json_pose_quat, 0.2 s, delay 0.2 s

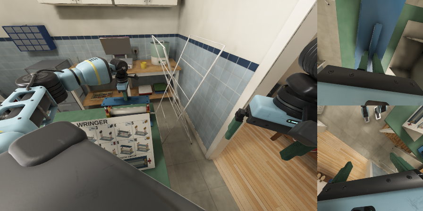R 347 -116 1193, 0 0 -100, 0 100 0, 110. L 513 485 1032, -1 1 -100, -83 -55 0, 14. Base. Head 27 40. Camera 107 39 1440, 68 35 -64, 45 -89 0
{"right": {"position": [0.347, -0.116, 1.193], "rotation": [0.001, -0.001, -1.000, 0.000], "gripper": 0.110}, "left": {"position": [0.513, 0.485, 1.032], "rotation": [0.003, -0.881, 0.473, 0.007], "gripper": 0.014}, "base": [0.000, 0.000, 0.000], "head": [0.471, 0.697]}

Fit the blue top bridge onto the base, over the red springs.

{"right": {"position": [0.346, -0.116, 1.193]}, "left": {"position": [0.509, 0.482, 1.023], "rotation": [0.000, -0.880, 0.474, 0.003], "gripper": 0.007}}
